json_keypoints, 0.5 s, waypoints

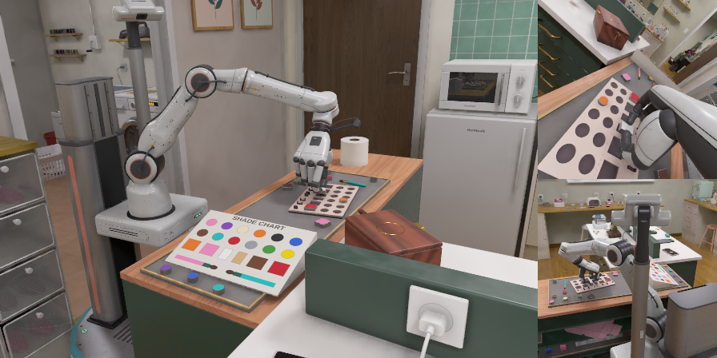R 653 142 27, 1 0 -100, 6 -100 0, 4, tips 25 49 154, 25 85 156, 9 64 89, -14 60 80, -32 60 73. Base. Camera 1099 -1121 535, -42 85 -33, 90 43 -4
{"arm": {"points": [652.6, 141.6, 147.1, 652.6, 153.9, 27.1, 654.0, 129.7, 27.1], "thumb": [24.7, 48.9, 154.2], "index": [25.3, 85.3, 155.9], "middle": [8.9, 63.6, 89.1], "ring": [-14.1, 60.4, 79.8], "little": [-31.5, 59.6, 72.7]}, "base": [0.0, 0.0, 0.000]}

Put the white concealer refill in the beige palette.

{"arm": {"points": [652.9, 138.5, 142.9, 653.3, 148.6, 22.9, 653.6, 128.6, 22.9], "thumb": [25.5, 55.3, 151.5], "index": [26.3, 79.1, 153.2], "middle": [8.9, 63.6, 89.5], "ring": [-14.3, 60.7, 79.4], "little": [-31.0, 59.6, 72.8]}}
